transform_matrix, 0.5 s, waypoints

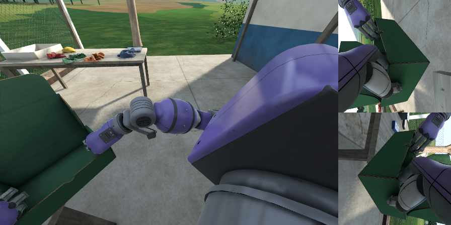R 482 -115 944, 76 0 -65, -1 100 0, 3, tips 16 34 123, 21 52 125, 5 53 124, -12 52 121. L 481 115 944, 76 0 -65, 0 100 1, 3, tips 16 -36 124, 21 -54 125, 6 -55 125, -13 -55 121. Base. Head -54 41. Camera 144 -69 1294, 44 -61 -66, -81 -58 0
right matrix: -0.654 -0.008 0.756 0.482 -0.006 1.000 0.005 -0.115 -0.756 -0.001 -0.654 0.944; gripper: 0.003; thumb: 0.016 0.034 0.123; index: 0.021 0.052 0.125; middle: 0.005 0.053 0.124; ring: -0.012 0.052 0.121
left matrix: -0.654 0.002 0.756 0.481 0.006 1.000 0.003 0.115 -0.756 0.006 -0.654 0.944; gripper: 0.003; thumb: 0.016 -0.036 0.124; index: 0.021 -0.054 0.125; middle: 0.006 -0.055 0.125; ring: -0.013 -0.055 0.121
base: 0.000 0.000 0.000
head: -0.951 0.722

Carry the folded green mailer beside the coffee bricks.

right matrix: -0.654 -0.005 0.756 0.481 -0.003 1.000 0.004 -0.115 -0.756 0.000 -0.654 0.945; gripper: 0.000; thumb: 0.017 0.071 0.103; index: 0.019 0.034 0.116; middle: 0.005 0.040 0.117; ring: -0.011 0.045 0.118
left matrix: -0.652 -0.002 0.758 0.481 0.000 1.000 0.002 0.115 -0.758 0.002 -0.652 0.945; gripper: 0.000; thumb: 0.021 -0.073 0.104; index: 0.019 -0.033 0.114; middle: 0.005 -0.041 0.117; ring: -0.012 -0.046 0.116
base: 0.008 -0.006 0.028
